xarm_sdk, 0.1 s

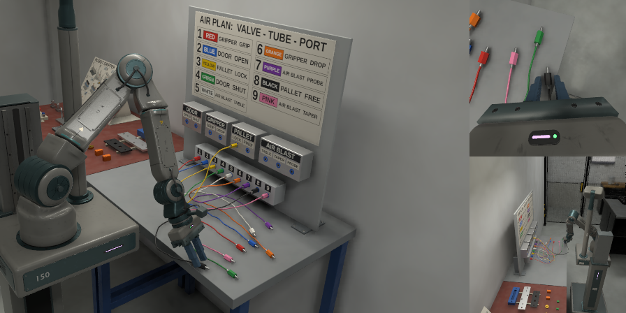R 313 331 875, 47 18 -87, 36 -93 0, 26. Base. Camera 1134 -387 1686, -65 65 -40, 68 73 8
arm.set_servo_cartesian([312.7, 330.7, 874.8, 179.9, -30.1, 21.1])
arm.set_gripper_position(199)
base.move(0.0, 0.0, 0.0)

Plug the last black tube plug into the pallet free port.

arm.set_servo_cartesian([313.6, 330.5, 867.7, 179.9, -30.1, 21.1])
